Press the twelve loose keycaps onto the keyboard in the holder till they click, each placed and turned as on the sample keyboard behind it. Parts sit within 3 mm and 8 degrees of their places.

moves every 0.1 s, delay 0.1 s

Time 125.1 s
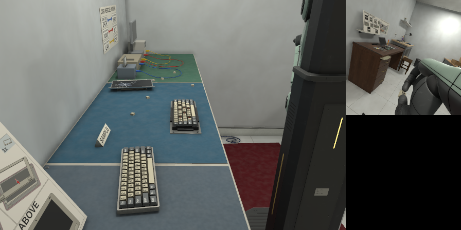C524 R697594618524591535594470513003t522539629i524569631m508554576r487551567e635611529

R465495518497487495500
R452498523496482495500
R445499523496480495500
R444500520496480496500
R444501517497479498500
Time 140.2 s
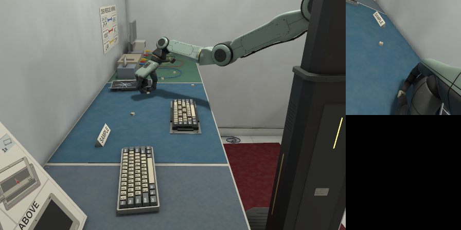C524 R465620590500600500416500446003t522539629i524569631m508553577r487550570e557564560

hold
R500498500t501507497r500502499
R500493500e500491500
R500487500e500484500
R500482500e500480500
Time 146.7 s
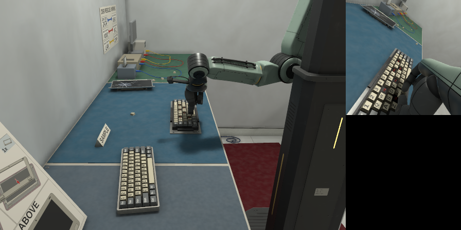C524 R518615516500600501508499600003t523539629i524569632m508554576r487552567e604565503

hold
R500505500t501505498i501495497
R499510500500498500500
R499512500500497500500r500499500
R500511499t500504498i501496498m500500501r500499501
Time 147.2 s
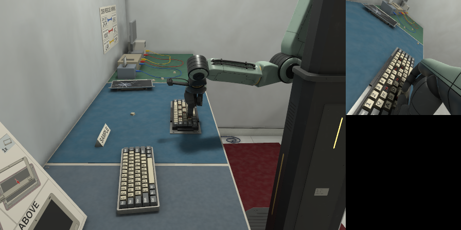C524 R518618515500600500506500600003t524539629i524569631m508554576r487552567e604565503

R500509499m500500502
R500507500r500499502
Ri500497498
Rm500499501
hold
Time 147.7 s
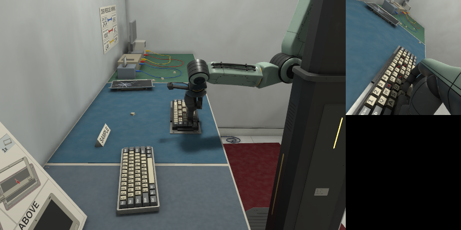C524 R518621515500600500505500600003t523539629i525568631m508554578r487550570e604565503

R500502500m500500501r500500501
Rm500500501
Rt500502499i500499499
Rt500500501i500499500m500500499r500500499
Rt500499500i500501500m500500499
hold
Rt500498500i500502500
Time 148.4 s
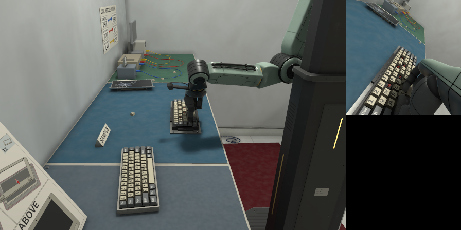C524 R518621515500600500505500600003t523539629i524569630m508553578r487550570e605565503

Rt500497500
Ri499502500
R500501499i499502501
R500500499t500498501
R499498499t500499501
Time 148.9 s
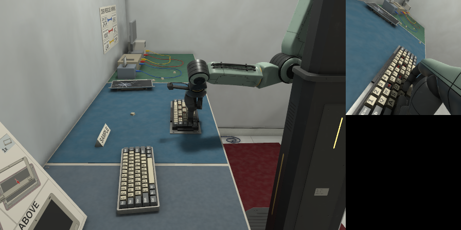C524 R518621515500600500505500600006t523536629i524571630m508553578r487550569e605565503

R499497500t500501500
R500498500t500503500i500502500m500499505r500499504
Rt499503499m500500507r500499507
Rt499503499m500500507r500499507
Rm500500506r500499505
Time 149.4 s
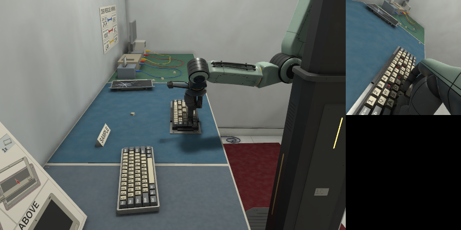C524 R518619515500600500505500600006t523538629i524573631m508552583r487549573e604565503

R500502499t500503500i501496500m500500505r500499504
Rt500504500i501494500
R501501498t500504500
R501501497t500503500i500494500
R501502498t500503500i500495500
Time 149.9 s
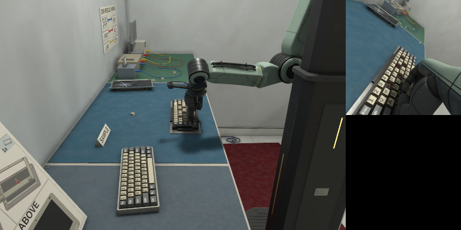C524 R518620514500600500505500600000t523543629i525568631m508553590r487548580e604565503

Rt500503500i501496500
R500502500t500504500
R500502500t500504500i500499500
R500504500t500504500
R500506500t500501499i500497498m500500499r500500499
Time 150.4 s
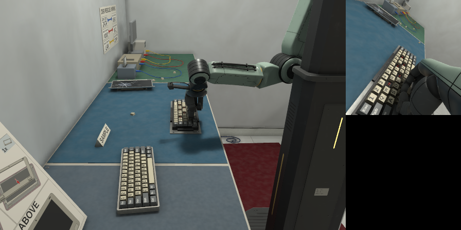C524 R518620514500600500505500600000t522547629i525563631m508553590r487548580e605565503

R500507500500499500500t500501498m500500496r500500497
R500508500500497500500t500502498i500496498r500500496
R500508499500497499500t501505498i501495498m500500496r500500496
R500508499499498499500m500500496r500500496
R501510499m500500496r500500497
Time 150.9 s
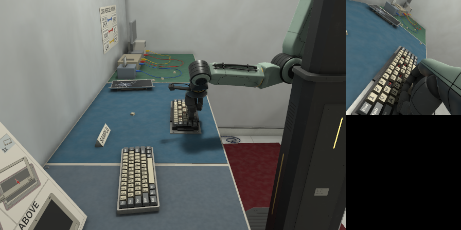C524 R518621514500600501502499600000t522548627i525562629m508553585r487548575e605566503

R501513499m500500496r500500497
R500515499m500500496r500501497
Rm500500496r500501497
Rm500500497r500501497
Rm500501497r500501498
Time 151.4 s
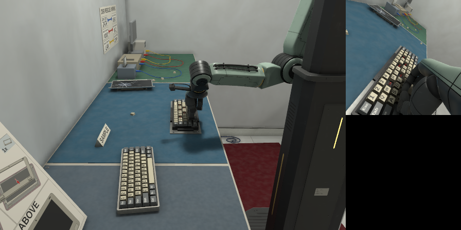C524 R518621514499600500502500600000t522548627i526562628m509553579r487549570e606566503

Rr500501498
R500508498t500502500i500497500m500501500r500501500
R500497498t500496501i499504502m500499506r500499505
R500485503500498499500t500489502i498512502m500498508r500500508
R499473512500496501500t500488502i498514501m499499510r500500508
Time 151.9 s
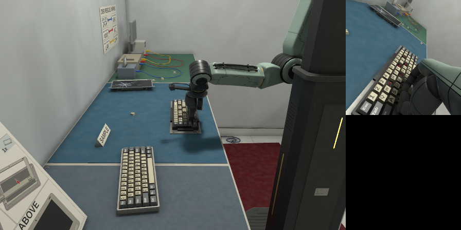C524 R518621514500600500502500600000t522547627i525563629m509553578r487550570e606566503

R499471525501492504500t500492501r500499506
R499475540503486510500m500500505r500499504
R498481548506484514500r500499502
R499487546508485516500t500499500m500500501
R500492542510486516500
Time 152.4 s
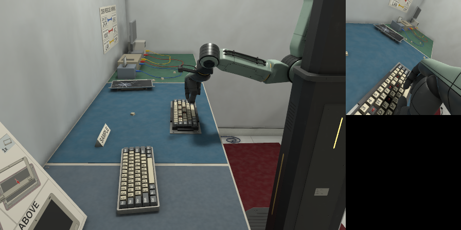C524 R516606533484599504480493598010t522536629i523577631m508552589r487549580e623568509

R502494543512487514500
R502495545513487511500
R502496547512487507500
R502498549512487502500
R502499549511487498500
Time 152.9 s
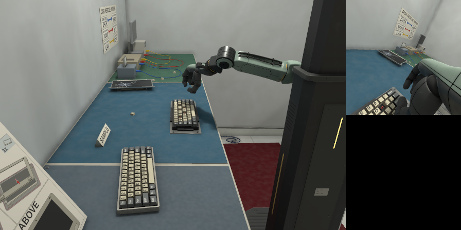C524 R515602555464592514461472587010t522535629i523577631m508552589r487548580e636568507

R502500545510488497500
R503500543509489497500
R505500541509490497500
R506500540508491497500
R505501539507491497500
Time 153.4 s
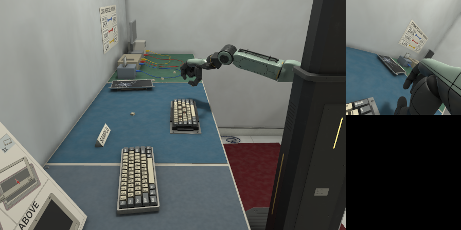C524 R517601581466591522440461570010t522535629i523577631m508552589r487548580e632568507

R506502538507491496500
R506502537507491495500
R507503538507490494500
R509504541506490492500
R510505543505490491500
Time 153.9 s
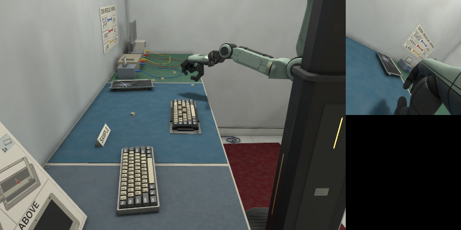C524 R520602604469591528423459550010t522535629i523577631m508552589r487548580e622568516

R511506547504488490500
R513508550503487490500
R514510549502487492500
R514512543502488493500
R511512531502491496500
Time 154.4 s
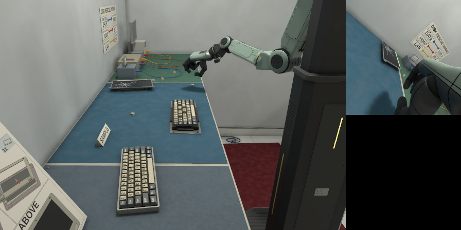C524 R526606628477594527409470529010t522535629i523577631m508552589r487548580e613564534

R507512517501495498500
R503508506
R501503501
hold
hold
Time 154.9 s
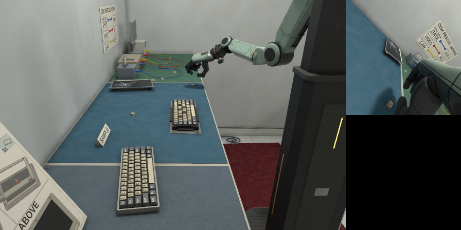C524 R530610637479594527406473520010t522535629i523577631m508552589r487548580e611561544

R496509506495501496500
R493516511491502493500
R493517512488503491500
R494518511486503490500
R496519509487503491500
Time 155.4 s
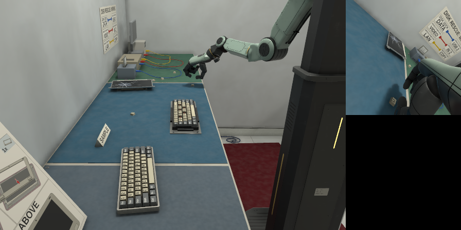C524 R528615640488598516405485526010t522535629i523577631m508552589r487548580e605556553

R498520505489502492500
R499518502494501495500
R500515501
R500511500
R500506501
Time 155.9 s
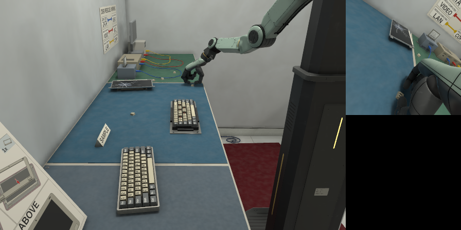C524 R527625642501600499405501530010t522535629i523577631m508552589r487548580e597545566

hold
R500502500
R500502500
hold
Rt500502500i500498500
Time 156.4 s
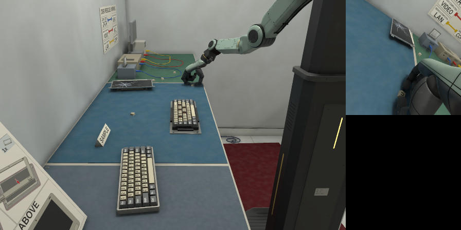C524 R527627642500600500405500530010t522535629i523577631m508552589r487548580e597545566

Rt500505500i501495500
hold
Ri501495500
Ri500495500
Rt500501500i500495500
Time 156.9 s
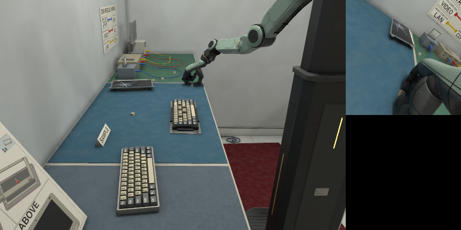C524 R527627642500600500405500530003t522540629i524571631m508552589r487548580e597545566

Rt500503500i500495500
Rt500500499i500499499
Rt501503497i501497497m500500497r500500497
Rt501505497i501496497m500500496r500500496
Rm500500496
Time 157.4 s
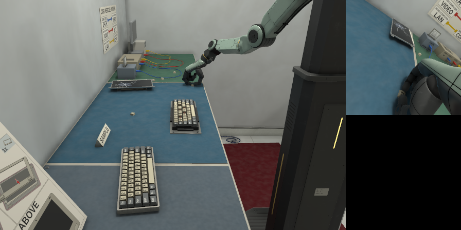C524 R527627642500600500405500530002t522539629i525569630m508552587r487548577e597545566

R500498500i501495498m500500496r500500497
R500493500m500500496r500500497
R500486500t500506498m500500496r500500497
R500482501m500500496r500500497
R500488501m500500496r500501497
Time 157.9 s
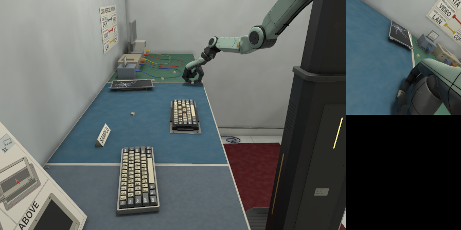C524 R527622642500600500405500530002t522540629i525569631m508552581r487549573e598546565

hold
Rm500501497r500501497
hold
hold
Rm500501499r499502499
R499496498
